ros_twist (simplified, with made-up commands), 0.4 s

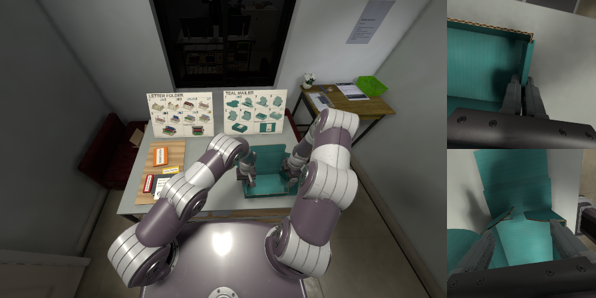R 408 -354 93, 0 0 -100, -100 -4 0, 90. L 398 -134 52, -10 -3 -99, -1 100 -3, 10. Base. Camera 16 -5 872, 61 -2 -80, -4 -100 0

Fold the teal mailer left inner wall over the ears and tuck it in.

right_twist: {linear: {x: 0.000, y: 0.001, z: 0.001}, angular: {x: 0.00, y: 0.00, z: 0.00}}
right_gripper: {position: 0.090}
left_twist: {linear: {x: 0.002, y: -0.008, z: 0.005}, angular: {x: 0.17, y: -0.02, z: -0.02}}
left_gripper: {position: 0.001}
cmd_vel: {linear: {x: 0.000, y: 0.000}, angular: {z: 0.000}}
